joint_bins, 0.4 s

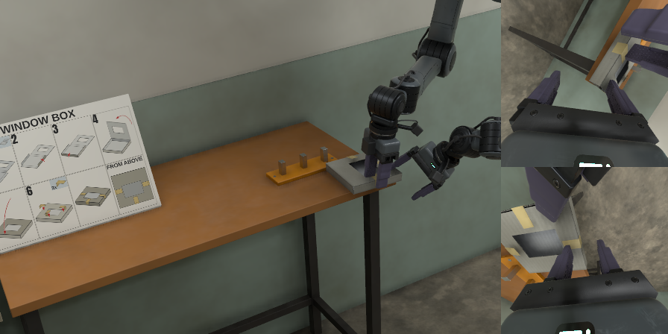R joints 7 7 -32 93 11 -95 29, 445 -117 836, 9 -12 -99, 14 98 -11, 46. L joints 28 23 -88 90 -2 -25 -51, 352 -112 798, 35 -67 -66, 31 -58 75, 87. Torso joints 523. Base. Camera 1454 1162 1709, -41 -79 -45, -86 50 -9

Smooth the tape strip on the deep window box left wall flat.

128 128 128 128 128 128 128 126 128 128 128 128 128 128 128 233 128 128 128 128
